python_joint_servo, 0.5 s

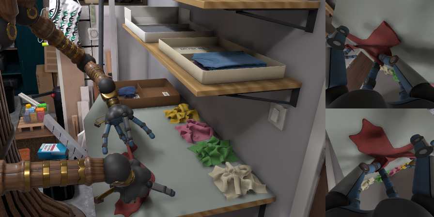R joints 107 62 -109 108 97 -61 -68, 503 -432 873, 31 61 -73, 34 65 68, 0, tips 0 -11 181, 116 0 177, -2 9 181, -115 0 177. L joints 47 49 -114 121 30 -49 18, 504 -138 876, 28 -66 -69, -27 64 -72, 0, tips 0 10 181, 116 0 177, 0 -7 183, -116 0 177. Torso joints 401. Camera 379 -1275 1552, 21 89 -41, 98 -22 3
right.servo_j([1.864, 1.087, -1.906, 1.885, 1.697, -1.057, -1.184])
right.gripper.move(0.000)
right.move_thumb(0.000, -0.011, 0.181)
right.move_index(0.116, 0.000, 0.177)
right.move_middle(-0.002, 0.009, 0.181)
right.move_ring(-0.115, 0.000, 0.177)
left.servo_j([0.826, 0.858, -1.993, 2.112, 0.530, -0.862, 0.323])
left.gripper.move(0.000)
left.move_thumb(0.000, 0.010, 0.181)
left.move_index(0.116, 0.000, 0.177)
left.move_middle(0.000, -0.007, 0.183)
left.move_ring(-0.116, 0.000, 0.177)
torso.move(0.401)

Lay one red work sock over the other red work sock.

right.servo_j([1.861, 1.168, -2.013, 1.884, 1.758, -0.967, -1.261])
right.move_thumb(0.000, 0.022, 0.157)
right.move_index(0.115, 0.000, 0.177)
right.move_middle(0.000, -0.035, 0.144)
left.servo_j([0.870, 0.818, -2.072, 2.115, 0.455, -0.847, 0.335])
left.move_thumb(0.000, -0.025, 0.156)
left.move_middle(0.000, 0.043, 0.143)
